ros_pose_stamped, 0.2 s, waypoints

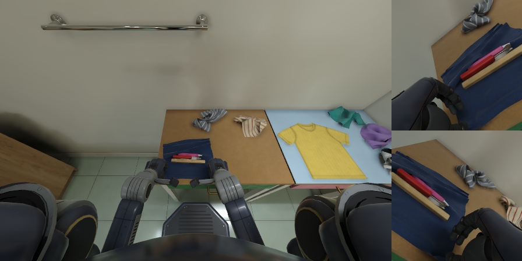R 300 -75 826, 0 4 -100, 100 1 0, 18, tips 15 30 124, 24 63 125, 7 63 125, -10 40 67, -21 39 60. L 300 151 826, 0 -4 -100, -100 -1 0, 17, tips 15 -31 125, 23 -63 125, 6 -64 125, -10 -40 66, -21 -39 60. Base. Head 0 54. Camera 103 0 1447, 58 0 -81, 0 -100 0
right_pose: {position: {x: 0.3002, y: -0.0747, z: 0.8258}, orientation: {x: -0.705, y: -0.709, z: -0.014, w: 0.012}}
right_gripper: {position: 0.0180}
right_thumb: {thumb_x: 0.0150, thumb_y: 0.0302, thumb_z: 0.1245}
right_index: {index_x: 0.0237, index_y: 0.0635, index_z: 0.1250}
right_middle: {middle_x: 0.0066, middle_y: 0.0629, middle_z: 0.1249}
right_ring: {ring_x: -0.0098, ring_y: 0.0403, ring_z: 0.0665}
right_little: {little_x: -0.0215, little_y: 0.0390, little_z: 0.0600}
left_pose: {position: {x: 0.2997, y: 0.1513, z: 0.8259}, orientation: {x: 0.709, y: -0.705, z: 0.012, w: 0.013}}
left_gripper: {position: 0.0174}
left_thumb: {thumb_x: 0.0151, thumb_y: -0.0309, thumb_z: 0.1246}
left_index: {index_x: 0.0235, index_y: -0.0631, index_z: 0.1254}
left_middle: {middle_x: 0.0064, middle_y: -0.0636, middle_z: 0.1251}
left_ring: {ring_x: -0.0097, ring_y: -0.0401, ring_z: 0.0663}
left_little: {little_x: -0.0215, little_y: -0.0393, little_z: 0.0599}
base: {forward: 0.0000, left: 0.0000, turn_left: 0.000}
head: {pan: 0.002, tilt: 0.951}

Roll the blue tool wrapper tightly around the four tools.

right_pose: {position: {x: 0.2985, y: -0.0762, z: 0.8125}, orientation: {x: -0.705, y: -0.709, z: -0.014, w: 0.012}}
right_gripper: {position: 0.0179}
right_thumb: {thumb_x: 0.0151, thumb_y: 0.0302, thumb_z: 0.1247}
right_index: {index_x: 0.0237, index_y: 0.0634, index_z: 0.1250}
right_middle: {middle_x: 0.0066, middle_y: 0.0630, middle_z: 0.1248}
right_ring: {ring_x: -0.0106, ring_y: 0.0399, ring_z: 0.0661}
right_little: {little_x: -0.0213, little_y: 0.0390, little_z: 0.0601}
left_pose: {position: {x: 0.2981, y: 0.1535, z: 0.8132}, orientation: {x: 0.709, y: -0.705, z: 0.013, w: 0.013}}
left_thumb: {thumb_x: 0.0150, thumb_y: -0.0306, thumb_z: 0.1246}
left_index: {index_x: 0.0234, index_y: -0.0626, index_z: 0.1256}
left_middle: {middle_x: 0.0063, middle_y: -0.0638, middle_z: 0.1250}
left_ring: {ring_x: -0.0098, ring_y: -0.0401, ring_z: 0.0667}
left_little: {little_x: -0.0213, little_y: -0.0395, little_z: 0.0600}
base: {forward: -0.0002, left: -0.0001, turn_left: 0.000}
head: {pan: -0.001, tilt: 0.951}
